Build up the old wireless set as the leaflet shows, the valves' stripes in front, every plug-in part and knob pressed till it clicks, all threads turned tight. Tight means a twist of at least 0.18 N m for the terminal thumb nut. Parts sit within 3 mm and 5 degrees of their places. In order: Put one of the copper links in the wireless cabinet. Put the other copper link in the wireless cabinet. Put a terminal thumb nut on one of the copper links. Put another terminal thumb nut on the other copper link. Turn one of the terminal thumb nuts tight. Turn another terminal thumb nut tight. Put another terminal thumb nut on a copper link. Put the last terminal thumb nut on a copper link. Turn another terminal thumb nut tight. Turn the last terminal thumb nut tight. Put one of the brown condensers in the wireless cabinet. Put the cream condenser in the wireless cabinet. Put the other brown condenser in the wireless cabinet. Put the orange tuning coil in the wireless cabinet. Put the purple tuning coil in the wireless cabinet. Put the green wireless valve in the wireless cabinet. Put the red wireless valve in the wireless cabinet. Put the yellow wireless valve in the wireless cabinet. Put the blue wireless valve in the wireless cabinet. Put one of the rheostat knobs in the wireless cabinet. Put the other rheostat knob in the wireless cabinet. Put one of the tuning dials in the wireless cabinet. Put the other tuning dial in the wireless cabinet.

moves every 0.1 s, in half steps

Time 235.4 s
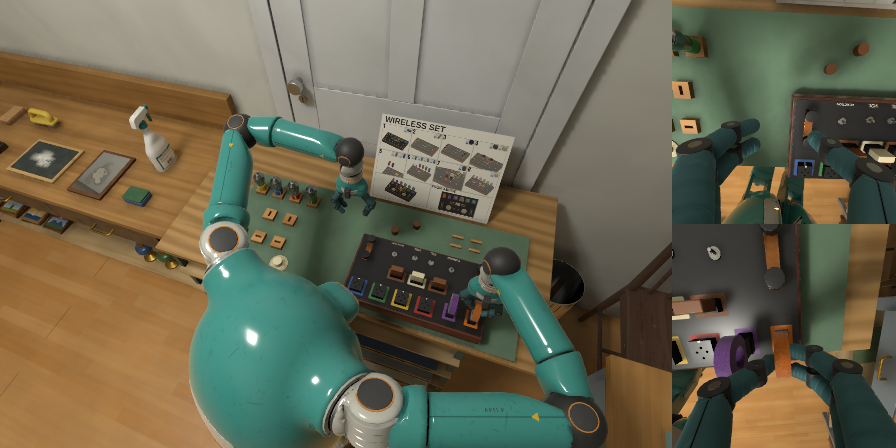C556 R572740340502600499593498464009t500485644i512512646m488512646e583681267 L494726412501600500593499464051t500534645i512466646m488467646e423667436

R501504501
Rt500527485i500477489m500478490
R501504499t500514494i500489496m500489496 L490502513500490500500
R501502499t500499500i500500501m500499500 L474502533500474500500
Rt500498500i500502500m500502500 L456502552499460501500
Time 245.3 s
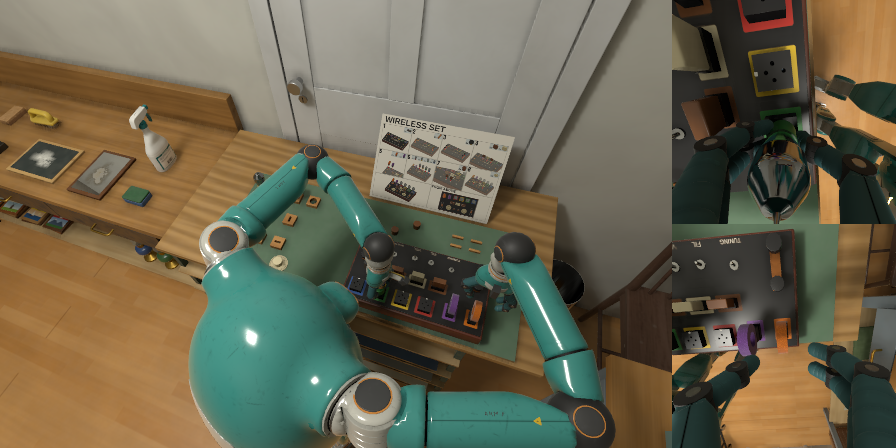C556 R572725340499600500593500464051t500465645i512534647m488534646e582675266 L509754360502600500449501414021t500519644i512481645m488480646e468684422

L500526500
L499530501
L501500501
hold
hold
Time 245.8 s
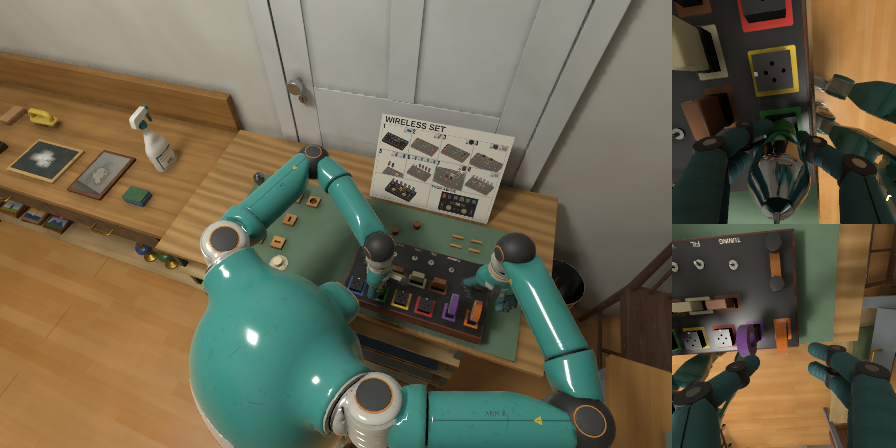C556 R573725340499600500593501463051t500465645i512534647m488534646e582675266 L509754360501600500449501414021t500519644i512481645m488480646e468684422

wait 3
L500502500t500481492i500515495m500516495
Lt500495498i500504499m500504499
L500500500t500501500i500499500m500499500
Lt500502500i500498500m500498500
Lt500503500i500497500m500497500
L500498500t500506500i500495500m500495500
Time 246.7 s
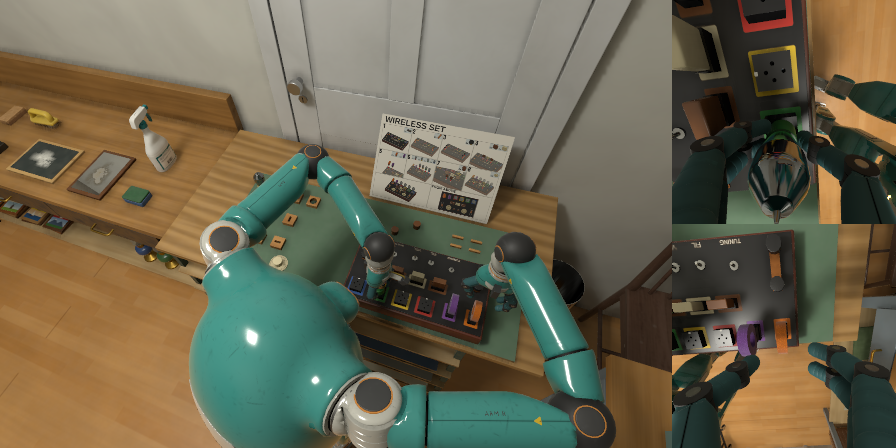C556 R572725340499600500593500464051t500465645i512534647m488534646e582675266 L509753360501600500449501414027t500521644i512478646m488477646e468684422

L500482500t500513500i500487500m500488500
L500464500t500511501i500489501m500490501
L500446500t500508501
L500430500
L494416506
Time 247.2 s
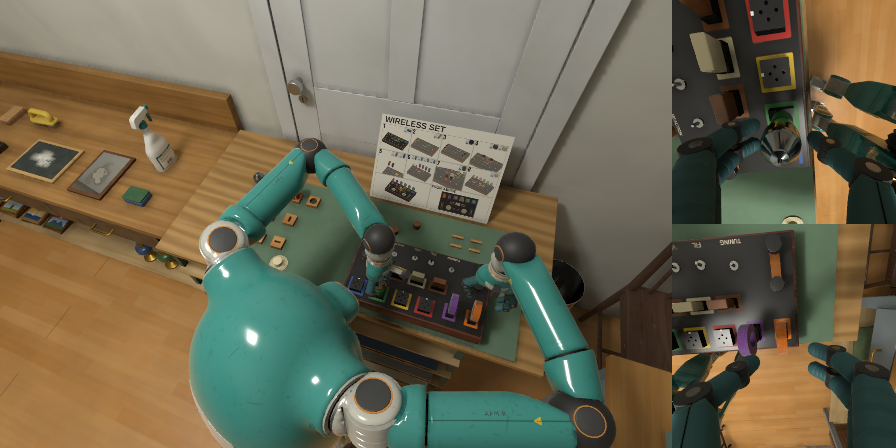C556 R572725340499600500593500464051t500465645i512534647m488534646e582675266 L509742360502600500449501414051t500534645i512466647m488466647e467677423

R500502500 L488414516
L468434542
L449462565
L440480578499502501500
L438488582e393490539
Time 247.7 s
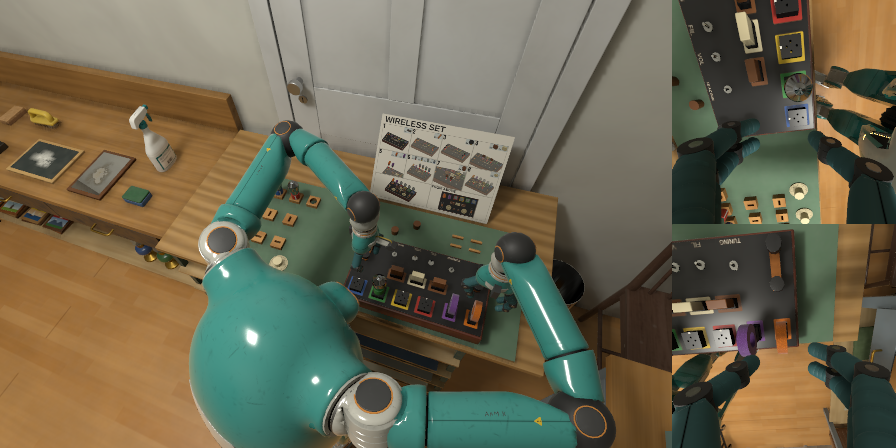C556 R572725340499600500593501464051t500465645i512534647m488534646e582675266 L500727373502600500448501414052t500535645i512466647m488466647e451669431

L438492582e388488531
L440494578
L445498572
L453500563500500503500
L463500550
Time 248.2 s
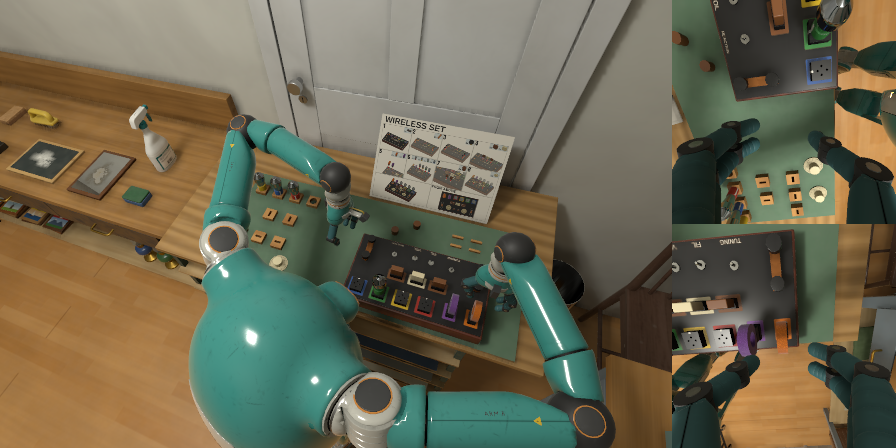C556 R572725340499600500593501464051t500465645i512534647m488534646e582675266 L486726392501600500448501415052t500535645i512466647m488466647e423668436

L471500539
L483500520
L494500506
hold
hold
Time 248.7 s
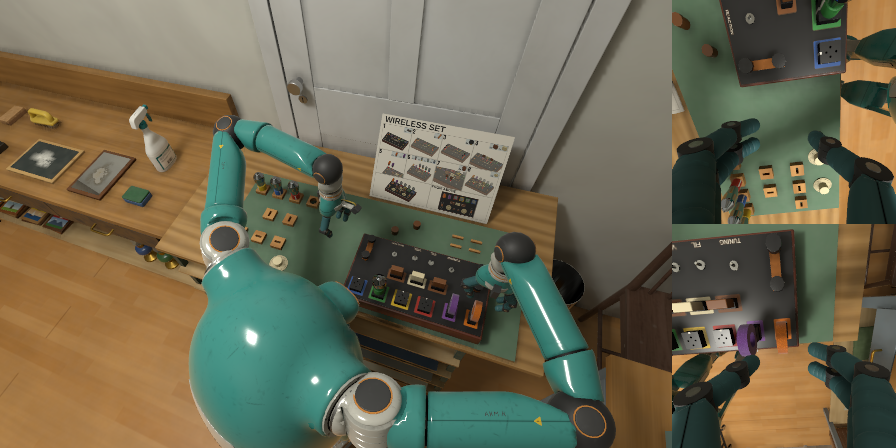C556 R572725340499600500593500463051t500465645i512534647m488534646e582675266 L481726398500600500448500415052t500535645i512466647m488466647e415667436

B500501503
B501503511
B501506522
B502510534
B502514545
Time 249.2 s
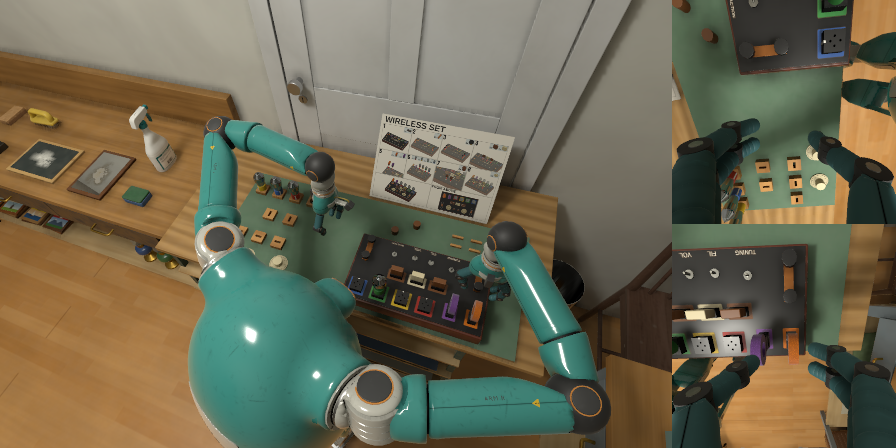C556 R570725346499600500595501468051t500465645i512534647m488534646e583675276 L476726401500600500452500412052t500535645i512466647m488466647e407667436

B502517555
B502519563
B503520570
B503521575
B503523578
